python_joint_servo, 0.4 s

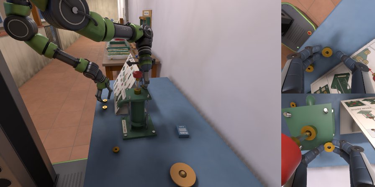R joints -37 31 50 -32 -106 -54, 527 44 947, 0 0 -100, 2 100 0, 18, tips 0 -17 144, 12 17 146, -12 18 145. L joints 8 -18 73 -47 -27 -112, 313 291 745, 0 0 -100, 78 63 0, 40, tips 0 29 146, 12 -28 146, -12 -28 147. Torso joints 822. Base. Camera 378 -580 1259, 18 86 -49, 98 -20 1
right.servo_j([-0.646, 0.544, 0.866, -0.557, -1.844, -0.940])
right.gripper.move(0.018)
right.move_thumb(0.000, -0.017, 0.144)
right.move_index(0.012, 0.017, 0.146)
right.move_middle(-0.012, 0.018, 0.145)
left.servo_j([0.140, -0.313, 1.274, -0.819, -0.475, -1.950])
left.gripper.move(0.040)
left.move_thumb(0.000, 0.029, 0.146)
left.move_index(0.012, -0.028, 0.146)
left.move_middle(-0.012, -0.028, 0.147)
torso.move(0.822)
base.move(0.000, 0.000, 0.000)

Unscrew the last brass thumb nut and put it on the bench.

right.servo_j([-0.674, 0.394, 1.112, -0.697, -1.552, -1.483])
right.gripper.move(0.003)
right.move_thumb(0.000, 0.012, 0.128)
right.move_index(0.012, -0.007, 0.135)
right.move_middle(-0.012, -0.005, 0.136)
left.servo_j([0.137, -0.381, 1.456, -0.682, -0.561, -2.106])
left.move_middle(-0.012, -0.028, 0.146)
